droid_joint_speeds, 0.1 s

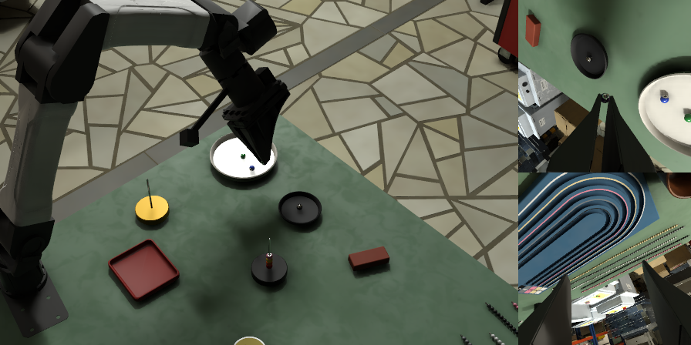R joints -8 -28 129 44 83 11, 316 -307 130, 59 3 -81, 22 95 20, 75. L joints -9 25 89 49 56 5, 469 267 78, 32 -51 -80, -6 83 -56, 9. Camera 27 -423 898, 37 58 -72, 85 -53 0

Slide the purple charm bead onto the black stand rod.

[0.00, 0.00, 0.00, 0.00, 0.00, 0.00, 0.00, 0.09, 0.07, -0.06, 0.42, -0.36, 0.88, 0.94]
